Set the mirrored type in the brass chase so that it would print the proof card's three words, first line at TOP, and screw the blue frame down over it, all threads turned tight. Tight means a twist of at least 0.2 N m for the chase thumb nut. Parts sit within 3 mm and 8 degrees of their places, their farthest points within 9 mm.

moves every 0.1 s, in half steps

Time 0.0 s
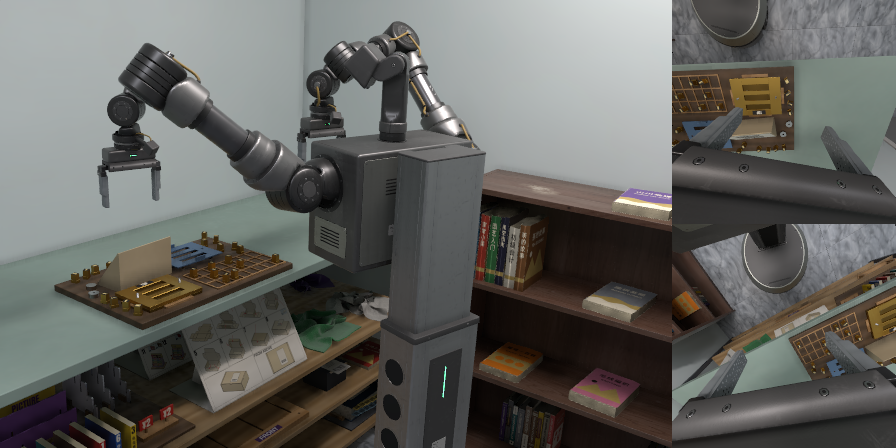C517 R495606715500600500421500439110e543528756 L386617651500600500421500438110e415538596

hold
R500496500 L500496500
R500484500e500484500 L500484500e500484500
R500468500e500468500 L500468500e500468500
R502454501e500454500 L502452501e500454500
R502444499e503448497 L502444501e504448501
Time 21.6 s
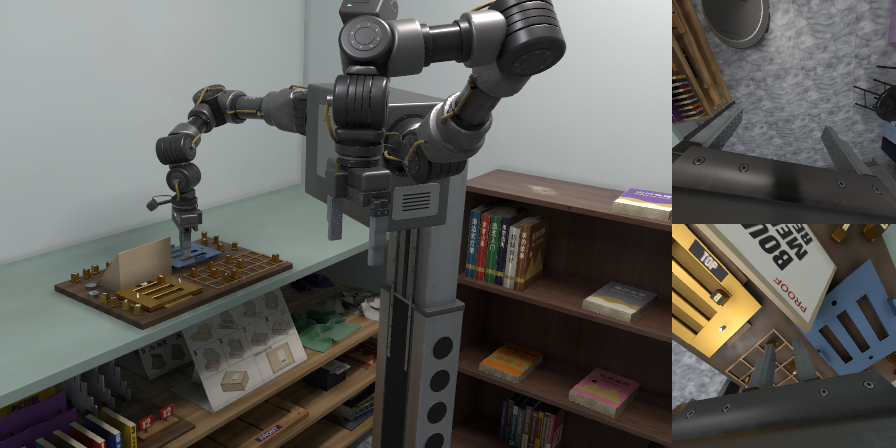C517 R403671714498600503458496591024e416575764 L511588499500600500548500412110e570509518

R526500629498582499500
R515500632498582499500
R504500633498582499500
R499500635498584501500
R497502635498584501500
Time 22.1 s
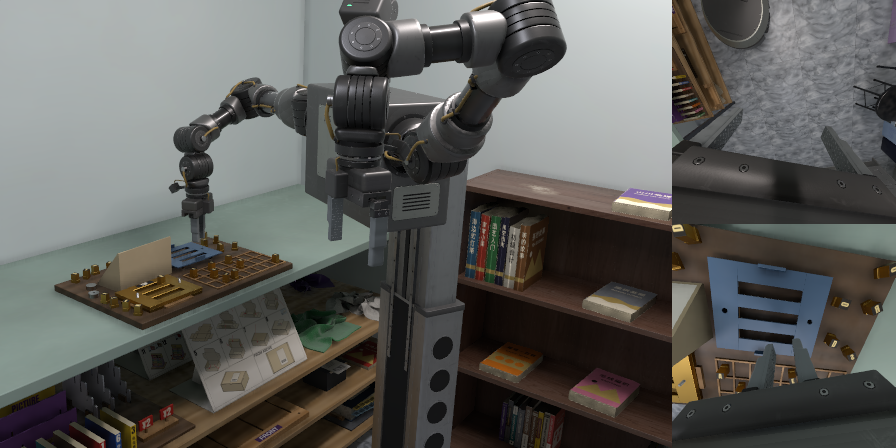C517 R406671749500600501534499594024e440572785 L511588499500600500548500412110e570509518

R497502635498582501500e578490540
R498510616500564500500e558498528 Le500502500
R499518594500544500500
R497520558499522502500
R498518529
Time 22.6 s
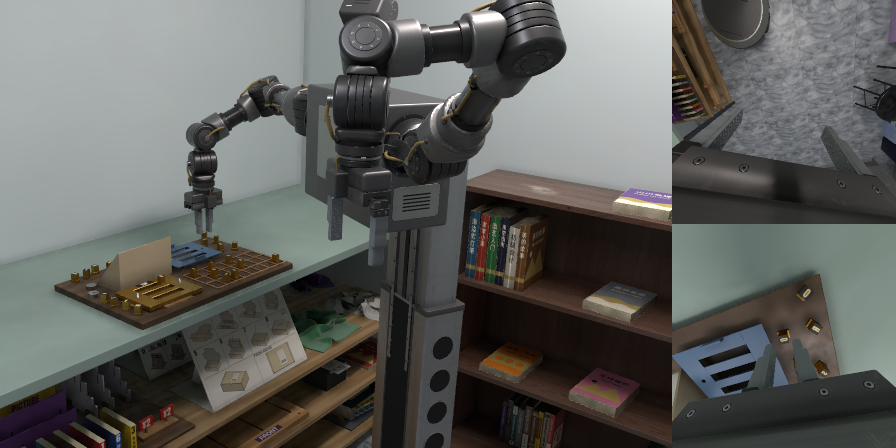C517 R406674772500600499569500573024e452570791 L511588499500600500548500412110e570509518

R500512508
hold
hold
hold
hold
R496506499
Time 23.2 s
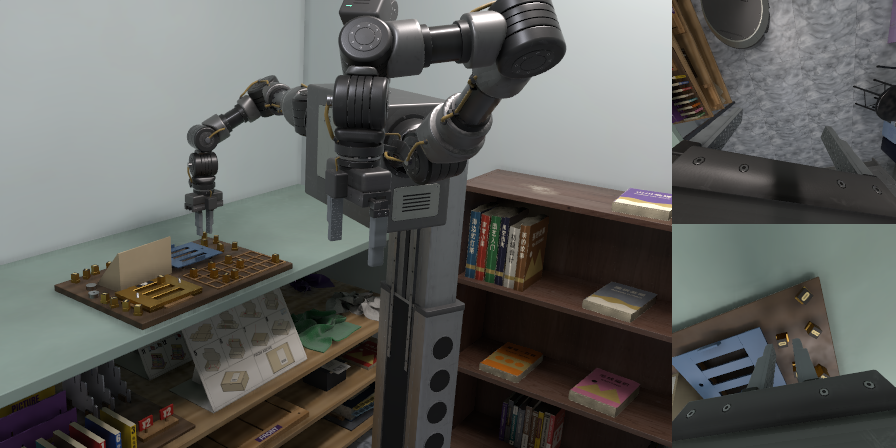C517 R406675772500600500569500573024e452570791 L511588499500600500548500412110e570509518

R494512500
R494518500501498498500
R496522501
R498524499
R500522500
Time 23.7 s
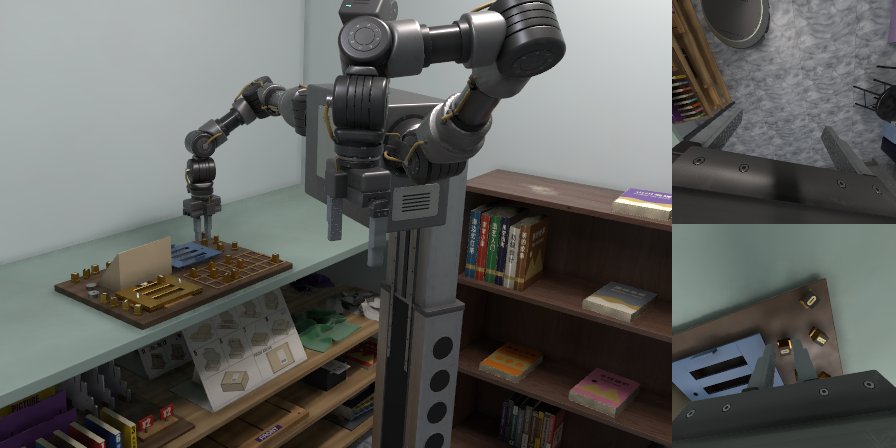C517 R405680772501600500568500573024e449571790 L511588499500600500548500412110e570509518

R500514500
R502508501499500502475
hold
hold
hold
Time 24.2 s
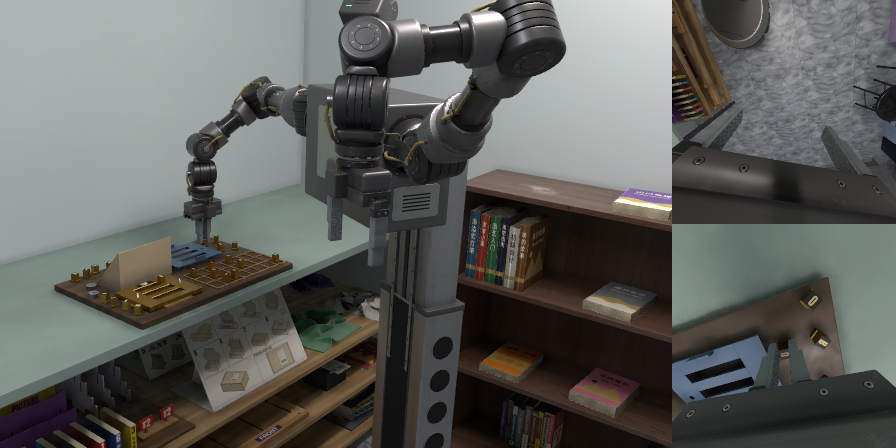C517 R405682772500600500568500573014e448571790 L511588499500600500548500412110e570509518

hold
hold
R498494499
R498472499
R500450492500496500500
R504444451501480498500
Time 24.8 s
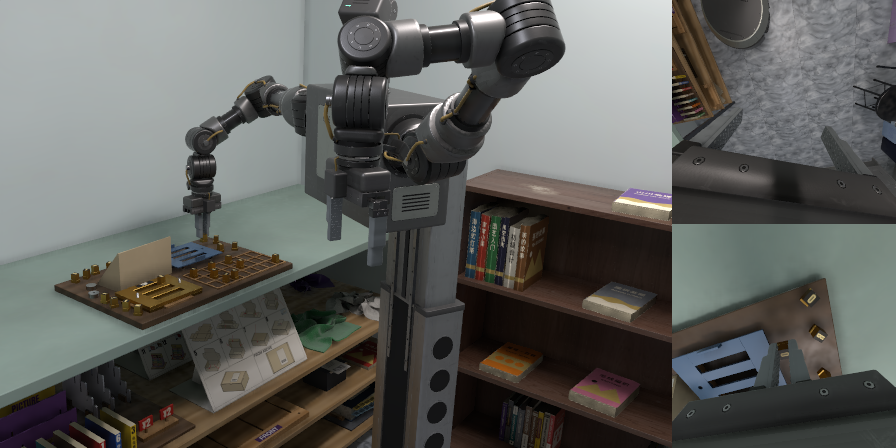C517 R405675771500600500567500575013e451571791 L511588499500600500548500412110e570509518

R505452406502458499500
R503470371502438499500
R504488361502426499500
R505500357501420498500
R503502357502418499500e399516434
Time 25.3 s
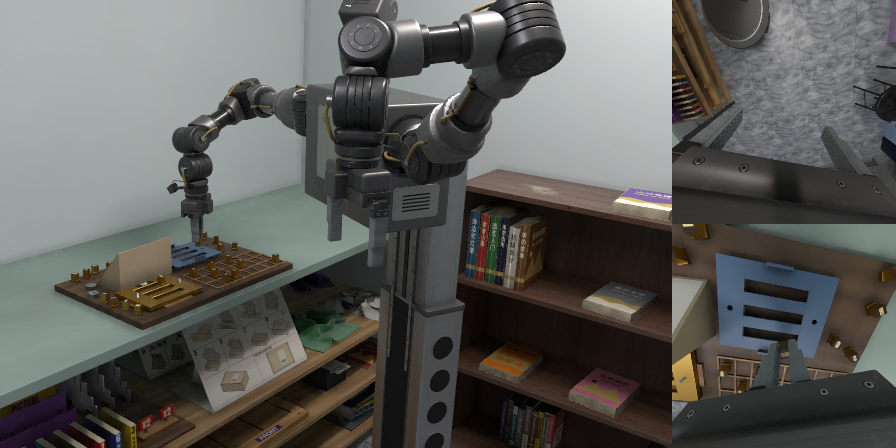C517 R406671740500600502516498599013e439572784 L511588498500600500548500412110e570509518

R497500359502418499500e393512420
R488498361502418499500e390508406
R473498362502418499500
R457500366502420501500
R444500368502420501500
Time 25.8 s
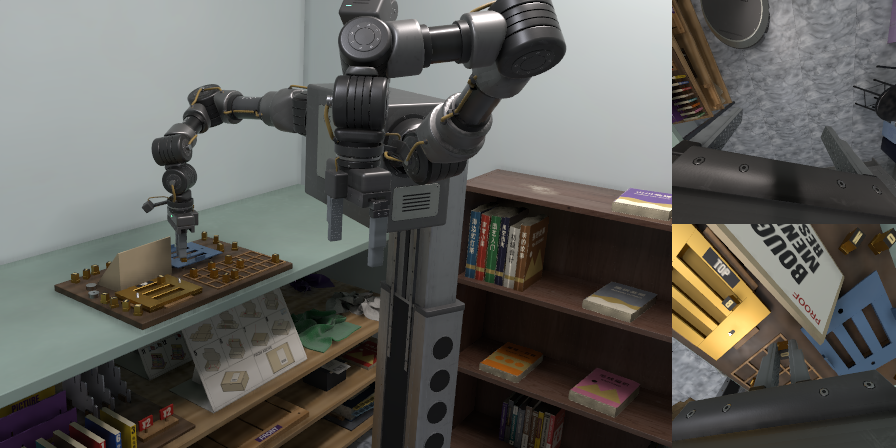C517 R401670710498600504456496590013e413575761 L511588498500600500548500412110e570509518

R439500375499422502500
R444500389499438502500
R454502411499460502500
R469504443500480500500e476498442
R482504470
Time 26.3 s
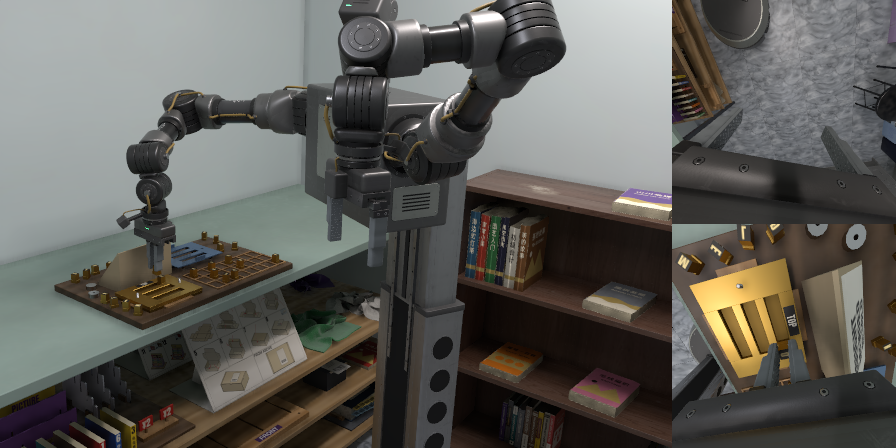C517 R389671685497600503421495561013e401576737 L511588498500600500548500412110e570509518

R493502489
hold
R502500501
hold
hold
R502512501
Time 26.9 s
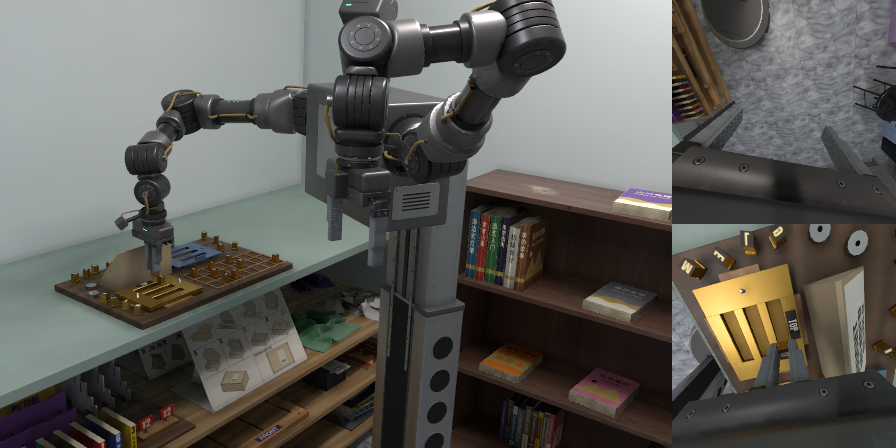C517 R389672684496600503421495561013e400576736 L511588499500600500548500412110e570509518

R504526501500502500500
R504534501
R502530501499502502500
R501522502
R503516503
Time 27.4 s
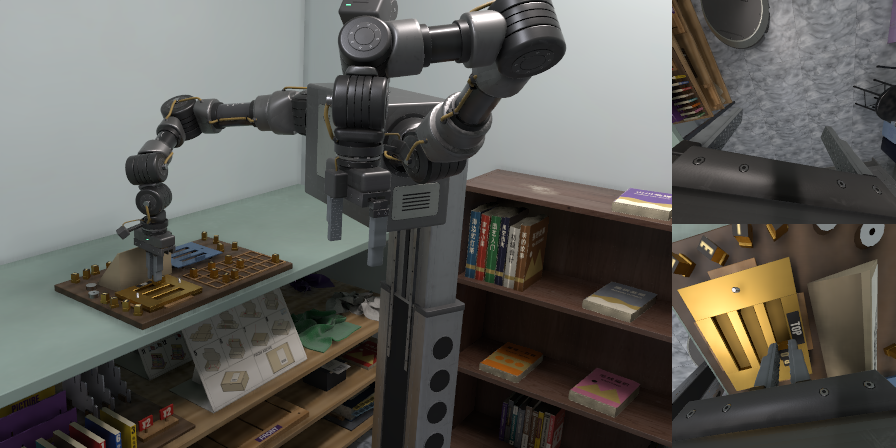C517 R389678684496600503421495562013e400580735 L511588499500600500548500412110e570509518

R503512505
hold
R501504502
hold
hold
R500502500500500500511
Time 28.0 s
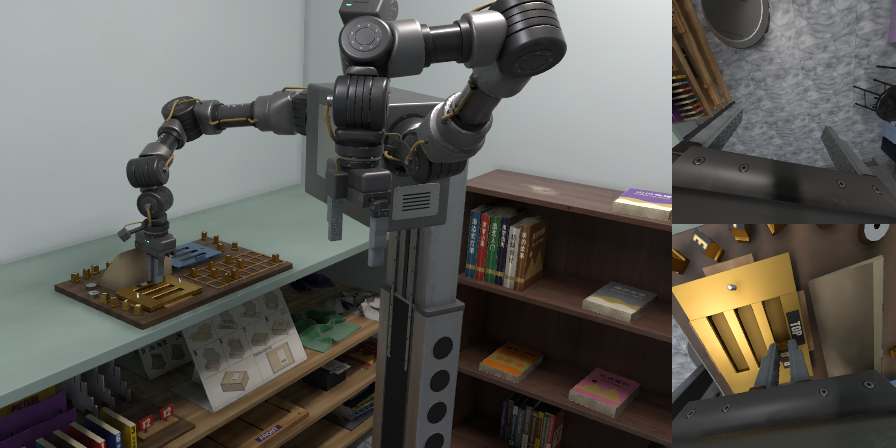C517 R389680685496600503421495562013e400581735 L511588498500600500548500412110e570509518

hold
hold
hold
R500488500
R502466501
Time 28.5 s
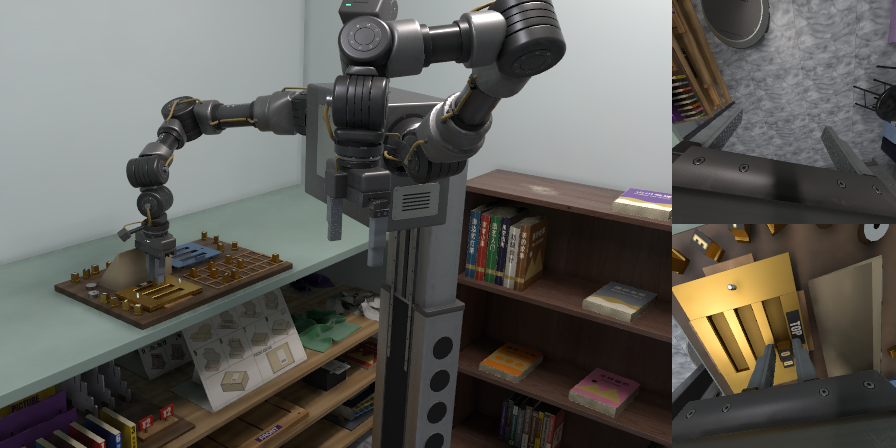C517 R389679685496600503421495562024e400581735 L511588499500600500548500412110e570509518

R500434500500502500500
R498404501500506500500e498436508
R480392502501518498500e498408501 Le502500501
R453398505501538498500e497408495
R426428517499552498500e501432496
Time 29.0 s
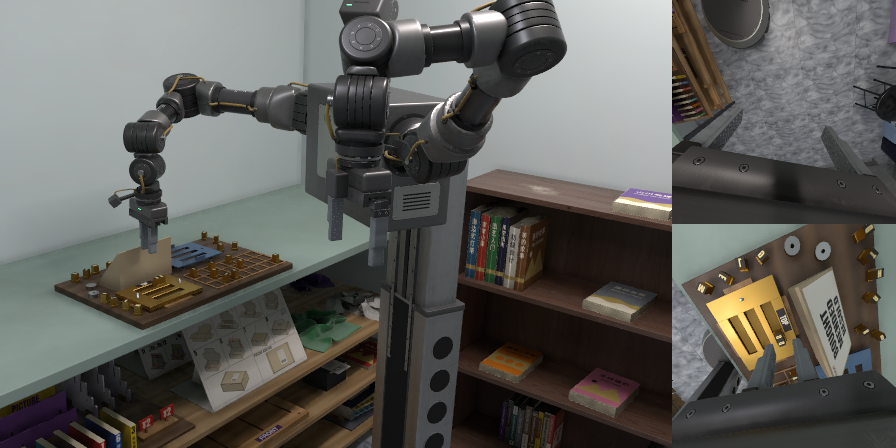C517 R384657685497600503433496574024e400565737 L511588498500600500548500412110e570509518

R403462538499558498500e503460503
R397490565497558497500e505488510
R403500586496556499500e510502524
R416506598498556499500e510510528
R421510602498556499500e508516523
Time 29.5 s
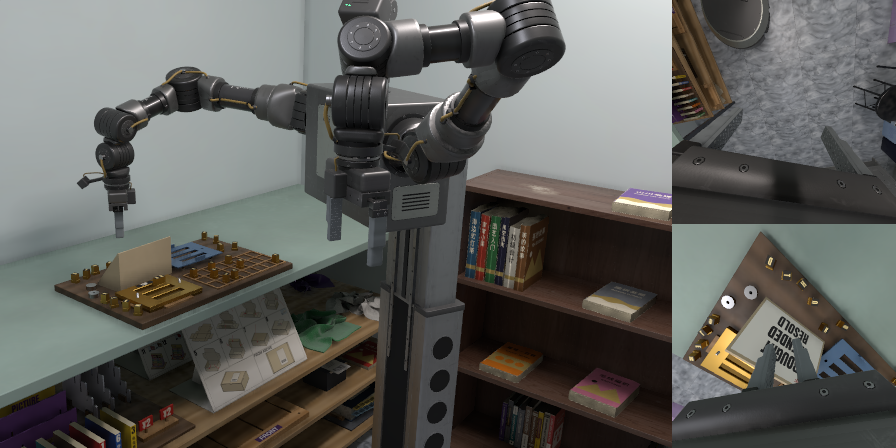C517 R361654703500600501475499597024e402561740 L511588499500600500548500412110e570509518

R433534591498556499500
R446566569498552501500
R463590545499538502500
R483590522501520502500
R496572507
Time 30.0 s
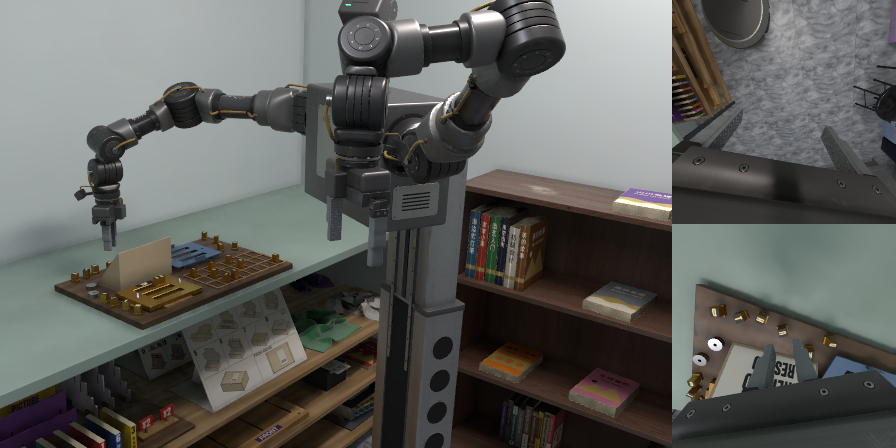C517 R351669716501600500506500600024e401571739 L511588499500600500548500412110e570509518

R502544499
R501520496
hold
hold
hold
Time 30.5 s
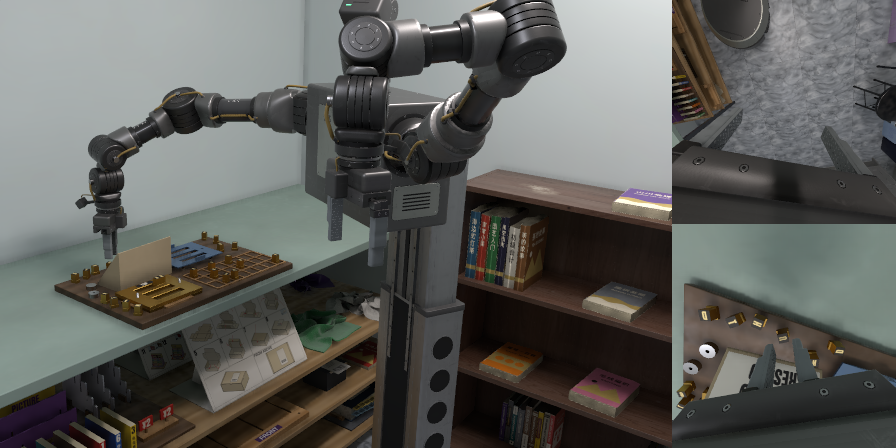C517 R351675716500600500507500600024e401575737 L511588498500600500548500412110e570509518

R500514500
R501528498
R501534498
R500528500
R500518500
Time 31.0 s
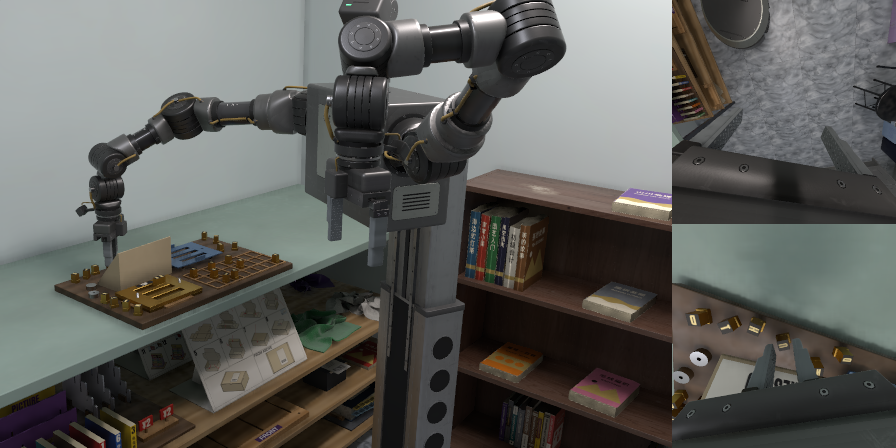C517 R351681716500600500507500600024e400579736 L511588498500600500548500412110e570509518

R500508500498500499475
R500502500
R500500500500500500500
hold
hold
